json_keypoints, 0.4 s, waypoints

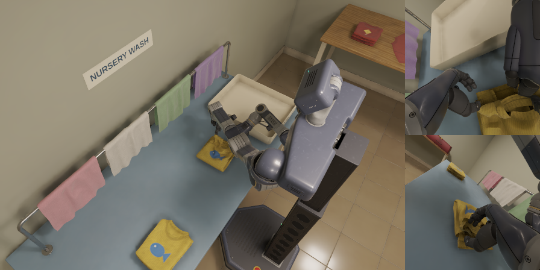R 370 -166 860, 11 35 -93, 29 88 37, 31, tips 15 23 124, 24 70 125, 7 70 125, -10 40 66, -22 39 60. L 508 -177 861, -9 30 -95, -28 91 31, 31, tips 15 -23 124, 23 -69 125, 6 -70 125, -10 -40 66, -22 -39 60. Base. Camera -16 781 2218, 34 -51 -79, -82 -58 3
{"right": {"points": [356.3, -207.8, 971.2, 362.5, -188.2, 850.2, 377.6, -142.9, 869.2], "thumb": [15.2, 23.3, 124.0], "index": [23.7, 69.8, 125.0], "middle": [6.6, 69.7, 125.2], "ring": [-9.7, 40.2, 66.0], "little": [-21.5, 38.9, 59.6]}, "left": {"points": [518.7, -212.6, 974.9, 500.7, -153.9, 868.7, 515.0, -200.4, 852.9], "thumb": [15.0, -23.4, 124.2], "index": [23.4, -69.5, 125.0], "middle": [6.3, -69.6, 124.8], "ring": [-10.2, -40.1, 65.9], "little": [-21.7, -39.1, 59.8]}, "base": [0.0, 0.0, 0.000]}

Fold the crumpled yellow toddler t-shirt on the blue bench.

{"right": {"points": [357.5, -232.3, 1002.7, 363.5, -214.4, 881.4, 379.0, -168.3, 900.1], "thumb": [15.2, 23.2, 124.5], "middle": [6.6, 69.6, 125.3], "ring": [-9.8, 40.4, 65.8], "little": [-21.1, 39.7, 58.9]}, "left": {"points": [515.4, -198.7, 1012.1, 498.7, -147.5, 901.8, 514.1, -195.0, 889.4], "thumb": [15.0, -23.2, 124.1], "index": [23.5, -69.9, 125.0], "middle": [6.3, -69.5, 124.9], "little": [-21.4, -39.2, 59.9]}, "base": [0.1, 0.2, 0.000]}
